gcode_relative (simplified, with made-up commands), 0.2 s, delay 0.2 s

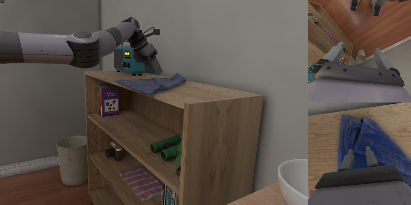R 542 -641 952, 46 -39 -80, -63 -77 1, 37. L 339 -44 1206, 0 0 -100, 0 100 0, 94. Camera -438 -872 1037, 95 23 -21, 24 -97 3

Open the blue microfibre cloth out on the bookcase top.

T1 G91 G1 X3.2 Y-0.4 Z-0.9 A0.4 B0.1 C1.5 S37.1
